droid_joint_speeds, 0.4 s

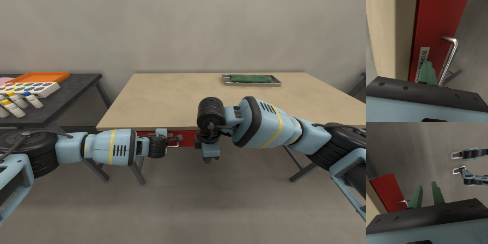R joints 105 26 -79 109 -101 103 170, 451 -91 882, 1 -9 -100, -100 -1 -1, 24. L joints 105 25 -106 97 23 -67 6, 625 96 785, 75 0 -67, -67 0 -75, 0. Torso joints 384. Base. Head 0 43. Camera 205 0 1292, 73 0 -68, 0 -100 0

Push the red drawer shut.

[0.00, 0.00, 0.00, 0.00, 0.00, 0.00, 0.00, 0.78, 0.00, 0.00, 0.00, -0.02, -0.02, 0.02, -0.01, 1.00, 0.000, 0.000, 0.000, 0.000, 0.00, 0.00]
